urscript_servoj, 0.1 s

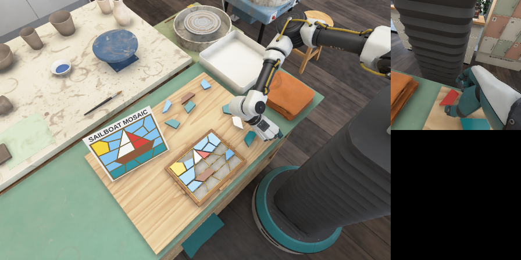R joints -29 71 111 109 -82 -68, 149 -354 63, -50 4 -87, 5 100 2, 42, tips 15 7 124, 15 86 125, 6 43 74, -10 40 66, -21 39 59. Torso joints 460. Base. Camera 701 -212 924, -32 -37 -87, -74 68 -1
servoj([-0.5051, 1.2470, 1.9411, 1.9050, -1.4393, -1.1846])
rq_move(142)
set_thumb([0.015, 0.007, 0.124])
set_index([0.015, 0.086, 0.125])
set_middle([0.006, 0.043, 0.074])
set_ring([-0.010, 0.040, 0.066])
set_little([-0.021, 0.039, 0.059])
set_torso([0.460])
set_base([0.000, 0.000, 0.0000])

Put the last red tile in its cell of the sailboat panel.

servoj([-0.4718, 1.1410, 1.9082, 1.8159, -1.5086, -1.1855])
rq_move(164)
set_thumb([0.015, 0.013, 0.124])
set_index([0.015, 0.081, 0.125])
set_base([0.000, 0.000, -0.0002])
